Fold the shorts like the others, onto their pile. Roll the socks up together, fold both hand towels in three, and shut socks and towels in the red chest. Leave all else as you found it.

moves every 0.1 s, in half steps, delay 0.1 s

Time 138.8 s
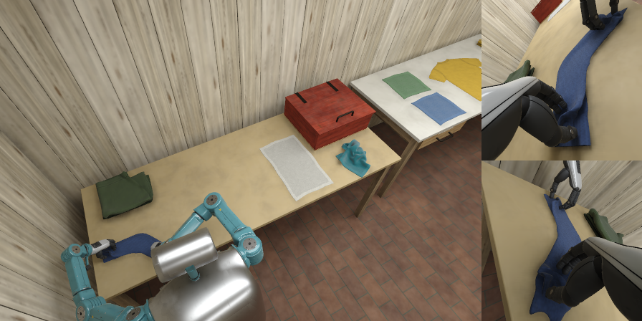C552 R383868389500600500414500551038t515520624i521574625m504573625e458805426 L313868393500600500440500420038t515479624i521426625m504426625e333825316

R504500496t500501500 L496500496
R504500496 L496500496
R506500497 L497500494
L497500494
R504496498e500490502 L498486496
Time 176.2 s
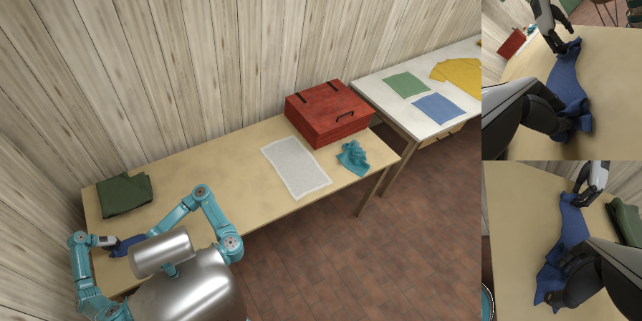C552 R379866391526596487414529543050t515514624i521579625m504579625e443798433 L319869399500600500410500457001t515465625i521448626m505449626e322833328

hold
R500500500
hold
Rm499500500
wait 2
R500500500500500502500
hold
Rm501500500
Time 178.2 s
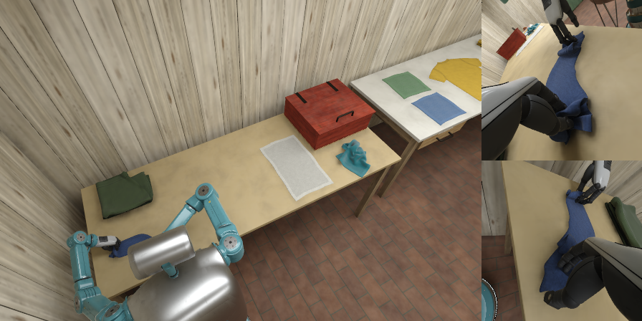C552 R389867386522597488413525543050t515514624i521579625m504579625e448799435 L319869399500600500410500457001t515465625i521448626m505449626e322833328

R523502486502500502500
R525504486502500504500
R523502490502500504500
R515502493
R507502495
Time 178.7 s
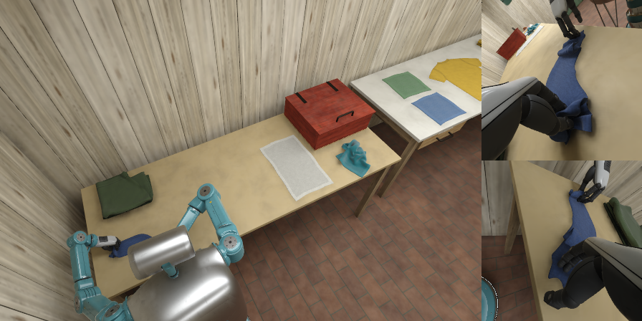C552 R395867382518598490412521543050t515514624i521579625m504579625e450801436 L319869399500600500410500457001t515465625i521448626m505449626e322833328

R502500498500500500500
R500500500
hold
hold
R498490502
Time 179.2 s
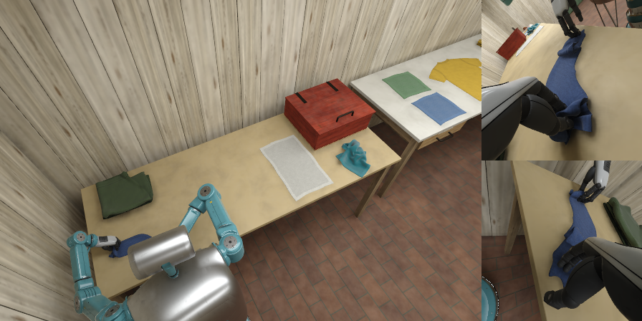C552 R396867382518598490412521543050t515514624i521579625m504579625e450801436 L319869399500600500410500457001t515465625i521448626m505449626e322833328

R494478503500500498500
R487470507498500496500
R481470510498500496500e492470499
R477476512498500496500
R475484514
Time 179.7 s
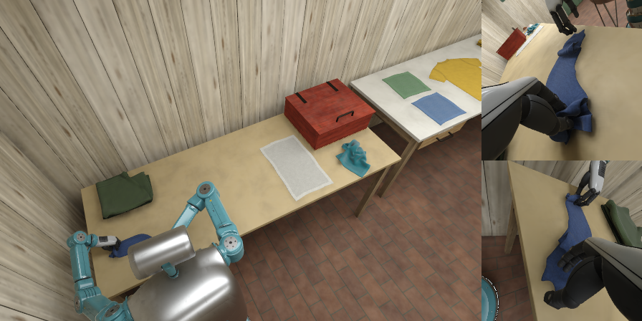C552 R393861383521597490413523543050t515514624i521579625m504579625e449797436 L319869399500600500410500457001t515465625i521448626m505449626e322833328

R470490517
R466494519
R462496521
R462498521
R464504519
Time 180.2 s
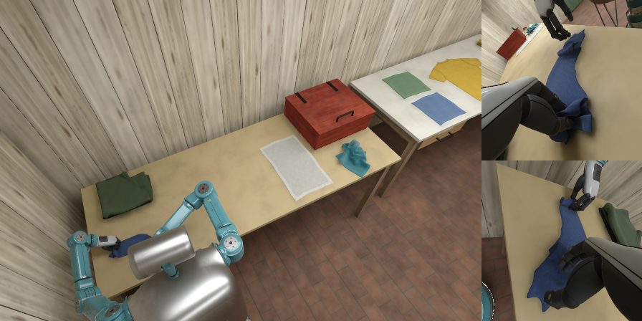C552 R385859388522597489413524543050t515514624i521579625m504579625e447794435 L319869399500600500410500457001t515465625i521448626m505449626e322833328

R468512517
R479522512
R489530507
R496532502
R500526500
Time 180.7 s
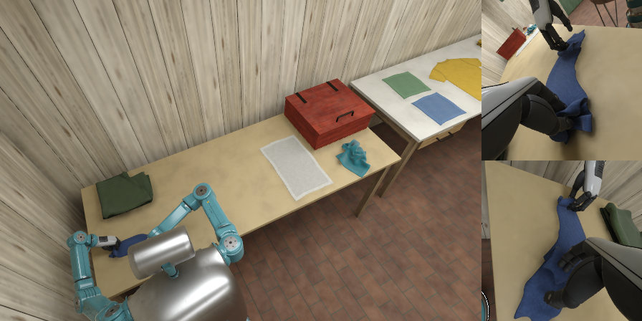C552 R379864391522597489413524543050t515514624i521579625m504579625e445797434 L319869399500600500410500457001t515465625i521448626m505449626e322833328

hold
R500504500
R500502500
hold
Ri501500500
R500502500500500498500
R500504500
R500502500
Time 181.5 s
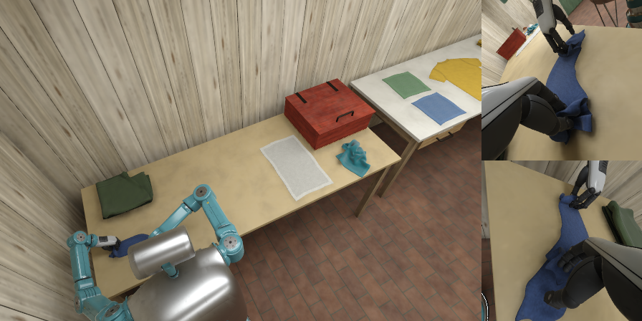C552 R379866391521597490413524543050t515514624i521579625m504579625e445799434 L319869399500600500410500457001t515465625i521448626m505449626e322833328

Rm499501500
Ri500501501
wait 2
Rm500500501
R506502499
R510502495
R517502491
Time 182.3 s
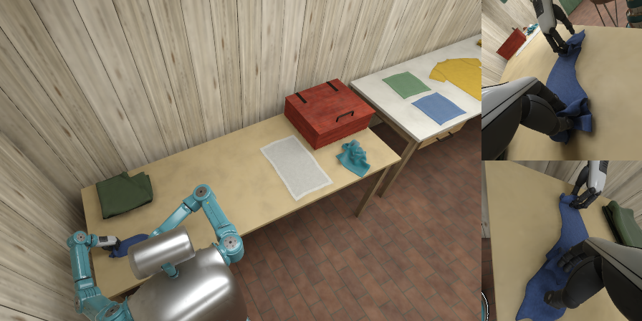C552 R379866391522597490413524543051t515514624i521580626m504580626e445799434 L319869399500600500410500457001t515465625i521448626m505449626e322833328

R519502490i500500499
R519500490
R519498490m501499499
R521498490
R523498488
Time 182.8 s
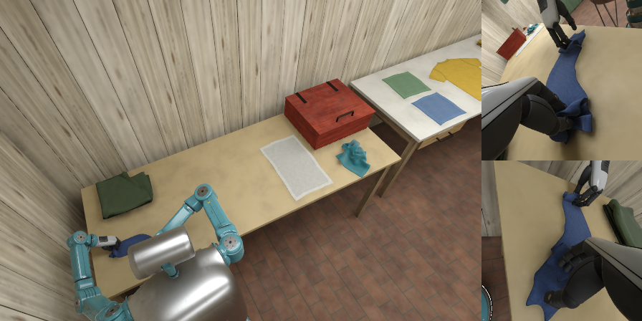C552 R384866388522597490413524543050t515514624i521580625m504579626e446799434 L319869399500600500410500457001t515465625i521448626m505449626e322833328

R523500488
R523500486
R523500486m499501500
R523500486
R523502488
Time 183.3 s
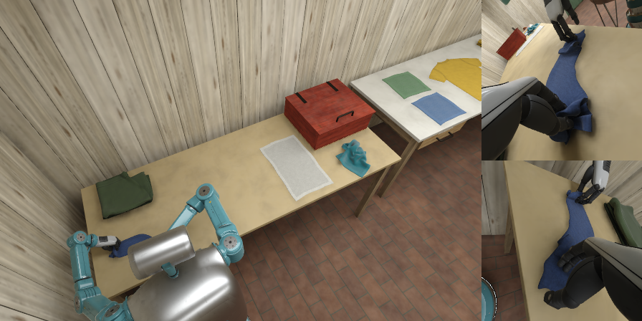C552 R391866385522597490413524543050t515514624i521580625m504579625e448800435 L319869399500600500410500457001t515465625i521448626m505449626e322833328

R521502488
R515500493
hold
hold
hold
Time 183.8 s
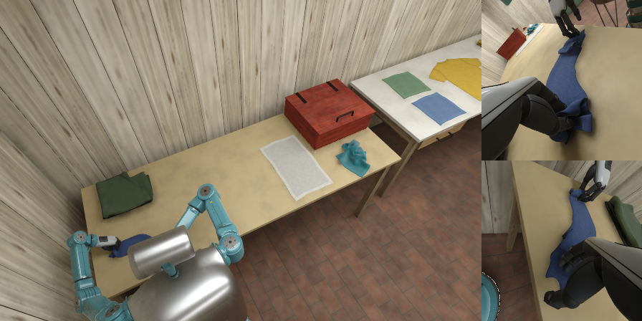C552 R395866382522597490413524543051t515514624i521580625m504580625e449801436 L319869399500600500410500457001t515465625i521448626m505449626e322833328

R492492497498500496500
R486484497497500492500
R480480496495500488500
R476480498493502487500
R472482501493500487500
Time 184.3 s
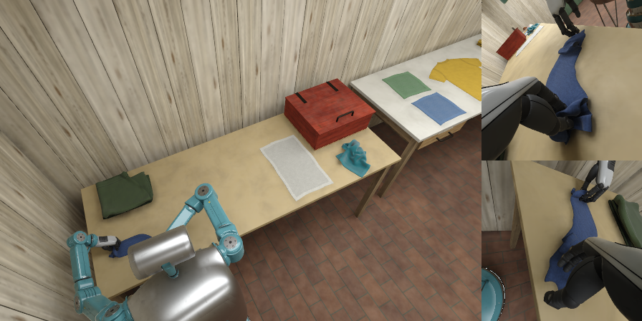C552 R392862382528595487415531542051t515514624i521580625m504580625e447799435 L319869399500600500410500457001t515465625i521448626m505449626e322833328

R470486503493500489500
R467490509
R464494517
R468498521
R472504520
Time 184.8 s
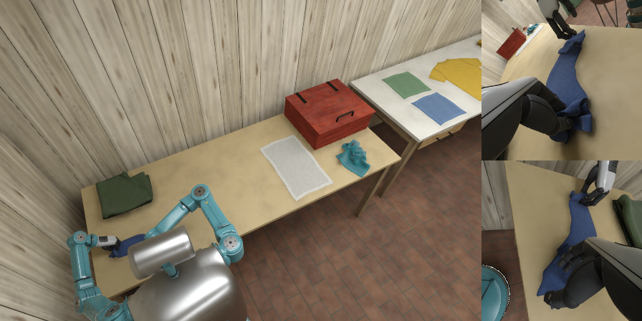C552 R384859384534592483417538541051t515514624i521580625m504580625e442797432 L319869399500600500410500457001t515465625i521448626m505449626e322833328

R481518512
R489532507
R496534504
R500526500
R500516498e498502498
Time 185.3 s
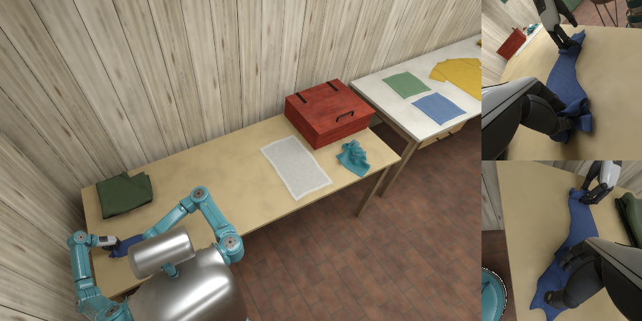C552 R381865387534593483417538541051t515514624i521580625m504580625e441800431 L319869399500600500410500457001t515465625i521448626m505449626e322833328

R502508498
R509504495
R515504491i500500501m501500501
R521502490
R523502488
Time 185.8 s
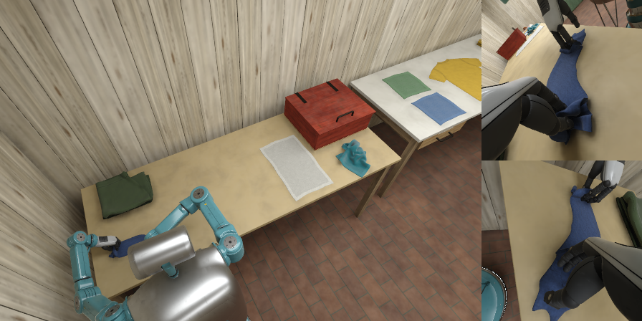C552 R382866385533593483417537542051t515514624i521580626m504580625e441800431 L319869399500600500410500457001t515465625i521448626m505449626e322833328

R525504486i500499500
R527504486
R527504486
R527502486
R527502486
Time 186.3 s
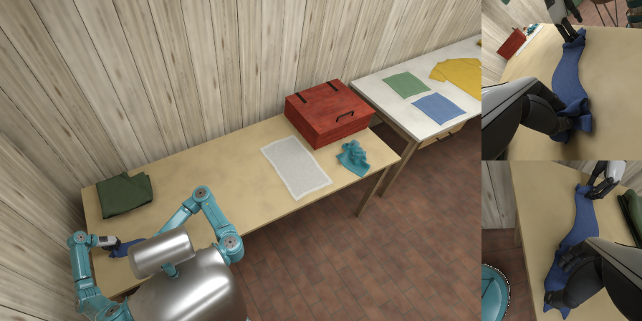C552 R389866382533593483417537542050t515514624i521580626m505580626e443801433 L319869399500600500410500457001t515465625i521448626m505449626e322833328

R527504486
R525502486
R525502488i500499499m499499499
R517502491
hold
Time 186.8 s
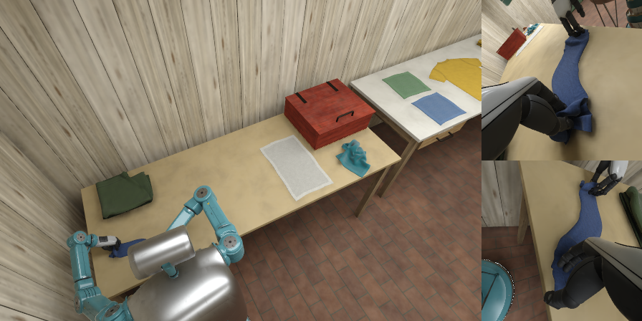C552 R395866378533593483417537542050t515514624i521578625m504579625e445802433 L319869399500600500410500457001t515465625i521448626m505449626e322833328

hold
hold
Rm500501501 L500506500
R500492500i500501501e504506496 L500496498e504492500
R500474500e513510491 L500478498e508476501
R500458500502500500500e519506486 L500458500502500500500e510458503
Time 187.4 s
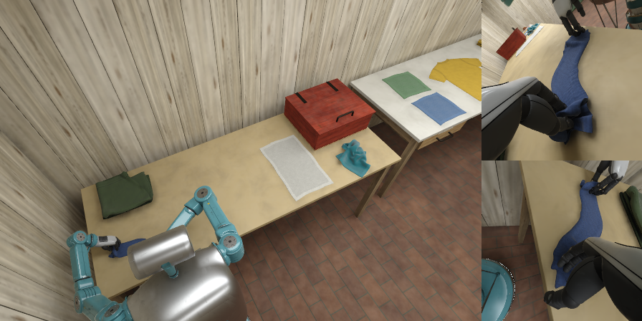C552 R395865378534593483417538542050t515514624i521579625m504580626e446803433 L319868398500600500410500457001t515464625i521448626m505449626e322833328

R500448500e520498484 L500446500e510448503
R500448500e520492484 L500446500e510446505
R500456500e518488483 L500454500e510448505
R500460500e516486483 L500460500e512450505
R500462500e516486483 L500462500e512450505
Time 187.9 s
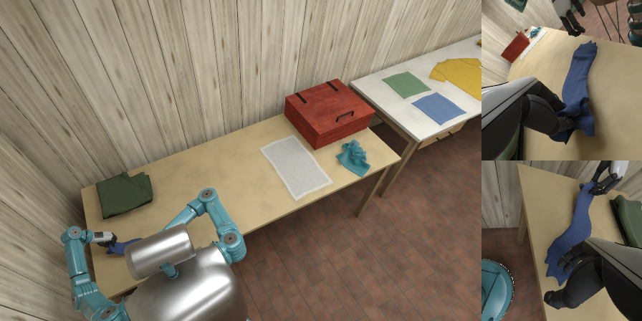C552 R396852378534593484417537542050t515514624i521579626m504580626e451801429 L319855399500600501410501457001t515464625i521448626m505449626e325820329

R500464500e516490481 L500464500e512450505
R500472500498500500500e518496480 L500472500e513452507
Re514512481 Le512472505
R500498500 L500500500
L500504502498500500500
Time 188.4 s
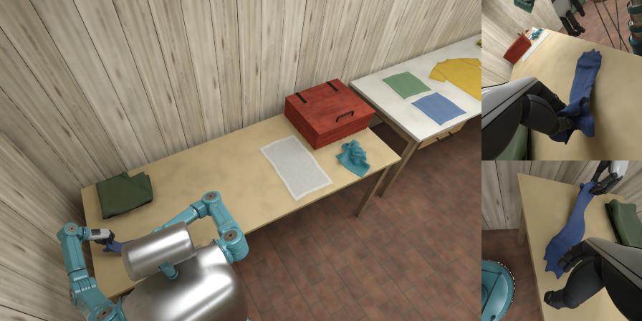C552 R396845378534593483417538542050t515514624i521579626m504580626e455800424 L320848398500600501410501457001t515464625i521448626m505449626e328808330

hold
hold
hold
hold
hold
hold
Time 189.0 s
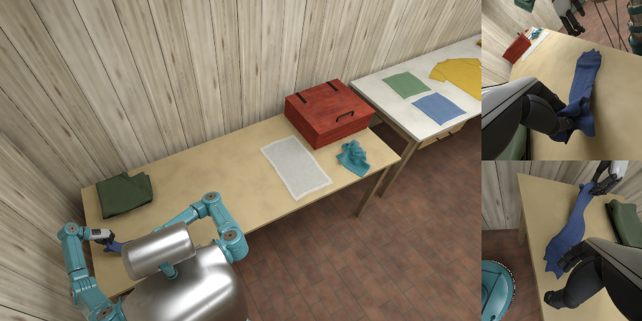C552 R395845378534593483417538542050t515514624i521579626m504580626e455801424 L319849399500600500410500457001t515464625i521448626m505449626e328808330

R504500504 L504492498
R505500509500498502500 L508484497502500498500
R509500513502498504500 L514474497502502496500
R511502515501498506500 L520466498503502494500
R514502521501496506500 L524456496503502492500
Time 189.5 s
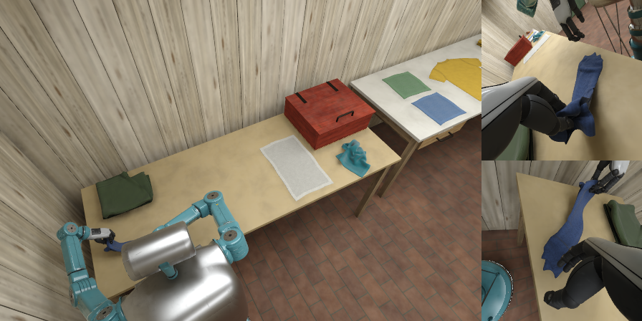C552 R397845380532593484416536541050t515514624i521579626m504580626e457800425 L322844398502600501409502458001t515464625i521448626m505449626e328808329

R518502526501496506500 L529450495503502492500e493498489
R518502526499496508500 L531444495505502492500e483490484
R520502526499496508500 L531444495503502490500e479484484
R520500526501496508500 L531446495503502490500e485488491
R518500526501496508500 L530446497503502490500e489488489
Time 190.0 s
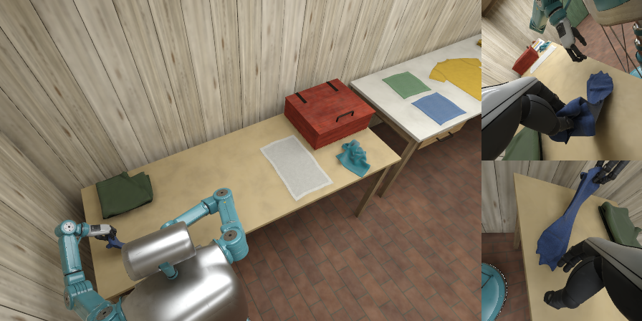C552 R401846387526595486412530538050t515514624i521579626m504580626e468800428 L330830397509599504409510459001t515464625i521448626m505449626e325807326

R518502528501496508500 L530444497505502490500e487484491
R518502528501496508500 L532446497505502492500e490486495
R518502528501496508500 L531446495505502492500
R518502526501496508500 L529444495507502491500
R518502526501496508500 L529444495507502491500
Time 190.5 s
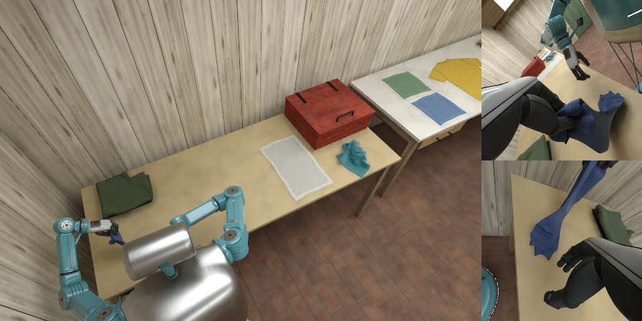C552 R405846393520597487409523535050t515514624i521579626m504580626e480799430 L338817396515598508410517461001t515464625i521448626m505449626e322804325

R518502526501496508500 L531444495507502491500e489484493
R520502526501496508500 L529442495509502491500e485482491
R520502526501496508500 L529442493509502491500
R518502526501496506500 L529444495509500489500
R518502528501496508500 L530446497507502489500
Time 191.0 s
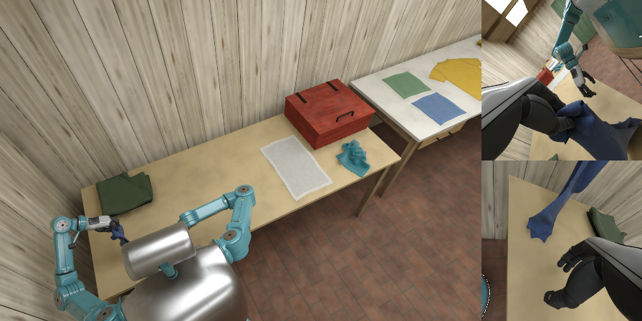C552 R411847401512599490406515531050t515514624i521579626m504580626e493797430 L347800394524596515411528464001t515464625i521448626m505449626e320800324

R518502528501496508500 L532448499507502491500
R518502526501496508500 L534450501509502493500
R518502526499496508500 L536454503511502491500
R520502526499496508500 L538456505511502491500
R520502528501498508500 L543460510509502493500
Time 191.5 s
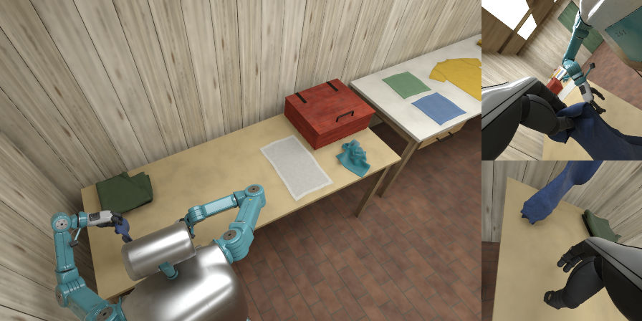C552 R415847407506599491404508528050t515514624i521579626m504580626e505794429 L355788395532592522413537468001t515464625i521448626m505449626e321799327

R518502526501498508500 L547464512511502493500
R516502524501496506500 L543470512509500493500
R512502519502496504500 L535476511507500493500
R509500515502498504500 L527482510506502497500
R507500511 L519488508504502498500
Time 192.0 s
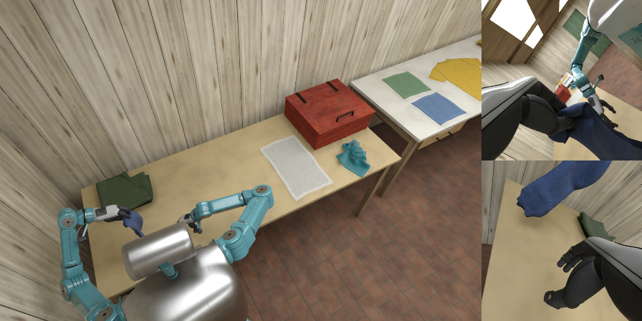C552 R419848414499600492403501525050t515514624i521579626m504580626e514791426 L367778398538588529415546473001t515464625i521447626m505449626e324798333

R504500504500500502500 L510494503502500498500
hold
R500500500 L500500500
hold
hold
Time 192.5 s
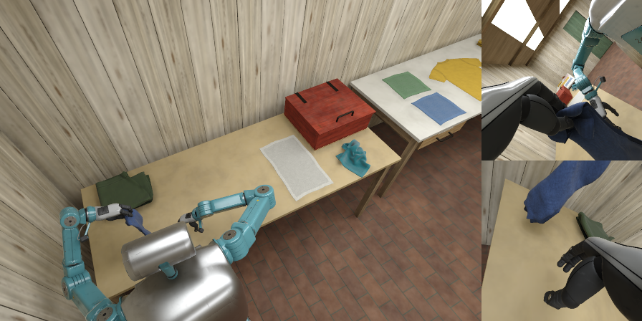C552 R420848415498600492403500525050t515514624i521579626m504580626e516791425 L369777399539587530416547473001t515464625i521447626m505449626e325798334

hold
hold
hold
hold
hold
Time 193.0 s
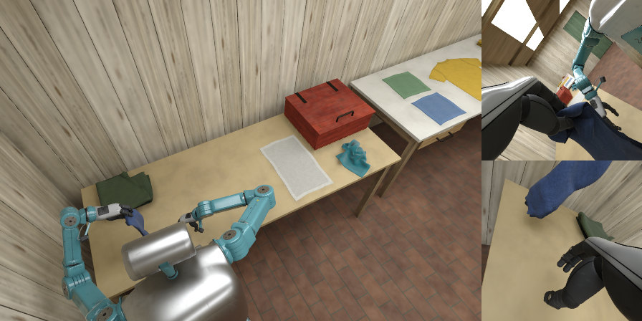C552 R420848415498600492403500525050t515514624i521579626m504580626e516791425 L369777399539587530416547473001t515464625i521447626m505449626e325798334

hold
hold
hold
hold
hold
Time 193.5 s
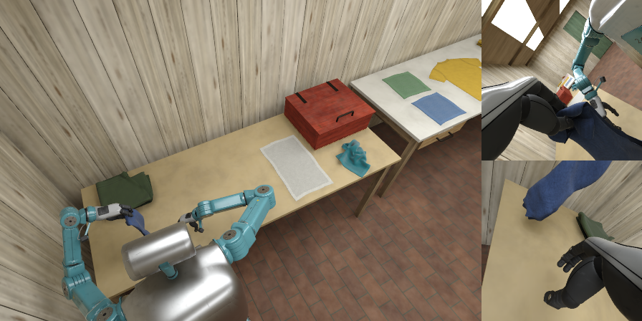C552 R420848415498600492403500525050t515514624i521579626m504580626e516791425 L369777399539587530416547473001t515464625i521447626m505449626e325798334

hold
hold
hold
hold
hold
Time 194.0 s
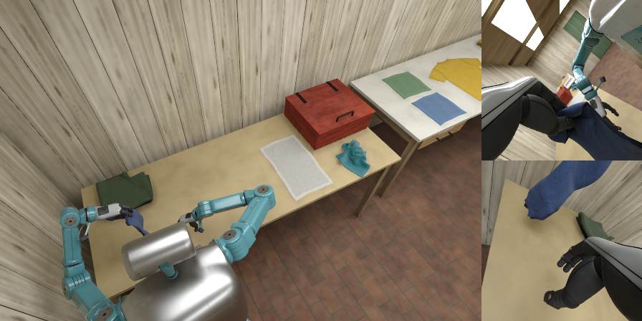C552 R420848415498600492403500525050t515514624i521579626m504580626e516791425 L369777399539587530416547473001t515464625i521447626m505449626e325798334

hold
hold
hold
hold
hold
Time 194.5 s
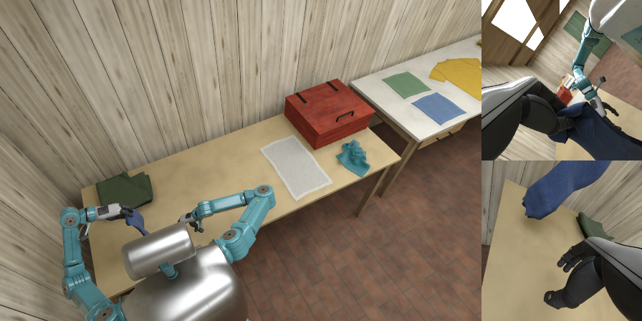C552 R420848415498600492403500525050t515514624i521579626m504580626e516791425 L369777399539587530416547473001t515464625i521447626m505449626e325798334

hold
hold
hold
hold
hold
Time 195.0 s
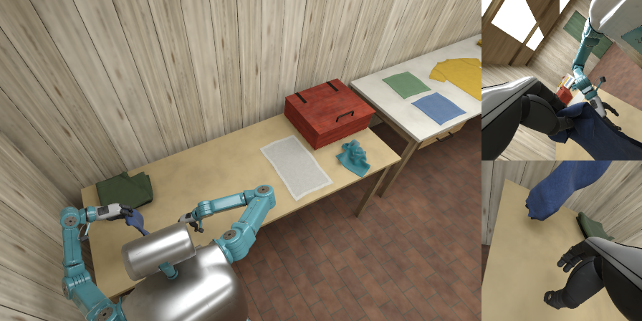C552 R420848415498600492403500525050t515514624i521579626m504580626e516791425 L369777399539587530416547473001t515464625i521447626m505449626e325798334

hold
hold
hold
hold
hold
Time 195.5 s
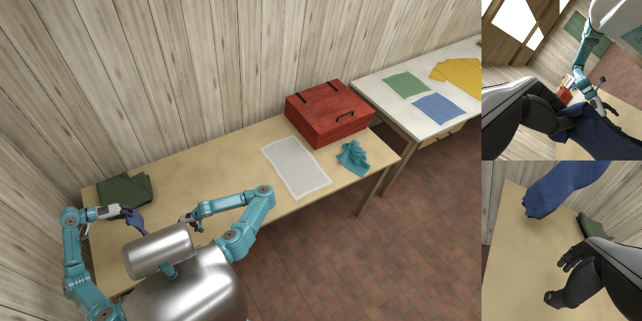C552 R420848415498600492403500525050t515514624i521579626m504580626e516791425 L369777399539587530416547473001t515464625i521447626m505449626e325798334

hold
hold
L498500498
B500499500
L496500498 B500498499
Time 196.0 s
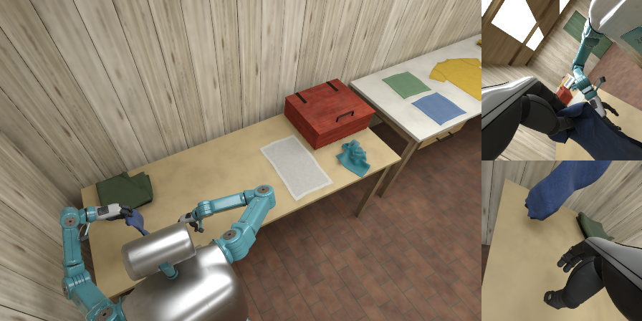C552 R420848415498600492403500525050t515514624i521579626m504580626e516791425 L369777398539587530416547473001t515464625i521447626m505449626e325798334

L494500495 B500497499
L493500493 B500496499
L489500491 B501495499
L489500491500498500500 B501494498
L487500491 B500493498
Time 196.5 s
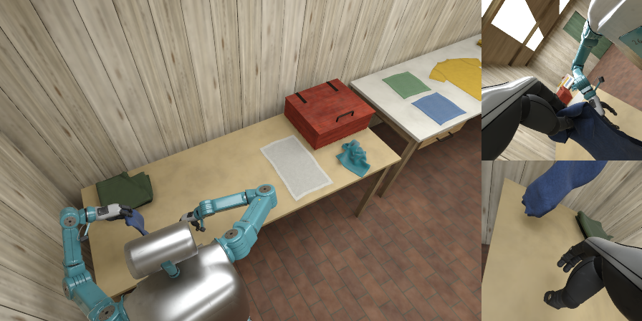C552 R422848417498600492403500525050t515514624i521579626m504580626e518791426 L369777398539587530416547474001t515464625i521447626m505449626e325798334

L485500489 B500492498
L483500486 B501492498
L483500486 B501491497
L481500484500498500500 B500490497
L480498482 B500489497
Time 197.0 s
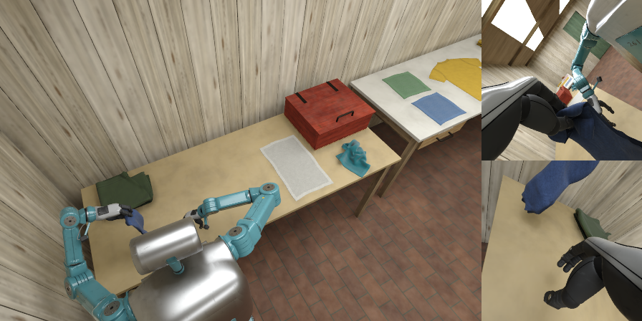C552 R427848420498600492403500526050t515514624i521579626m504580626e522791428 L369777399539587530416547474001t515464625i521447626m505449626e327799335

L478498480 B501489497
L476500482 B501488496
L474502482500498500500 B501488496
L476500480 B501487496
L474500478 B501486496
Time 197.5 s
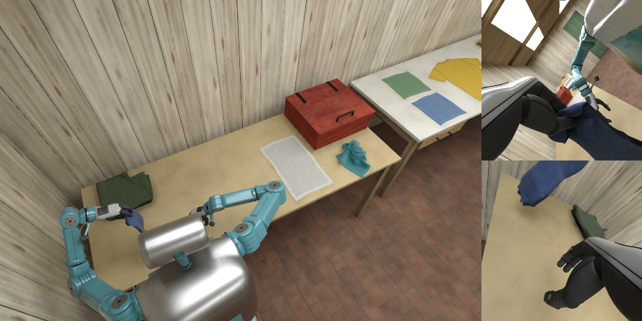C552 R433848424498600492404500527050t515514624i521579626m504580626e529791431 L369777399538587531416547474001t515464625i521447626m505449626e330799335

L470500477500498500500 B501485496
L470500477 B501485496
L470500475 B501485496
L470500475500498500500 B501485495
L468500475 B501484495
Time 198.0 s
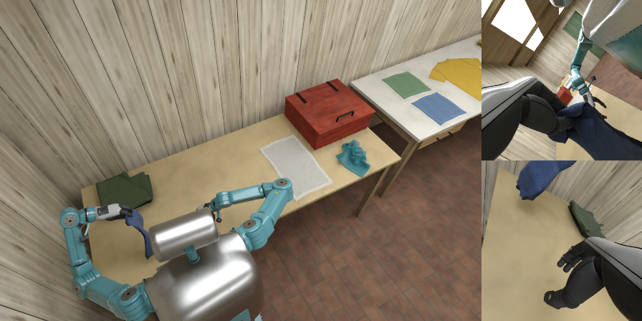C552 R442848429498600492404500529050t515514624i521579626m504580626e537791434 L369777398539587531416547474001t515464625i521447626m505449626e334799336

L468500475498498500500 B501484495
L468500473 B501484496
L468500473500498500500 B501483495
L466500473 B501483495
L468500473500498500500 B501483495
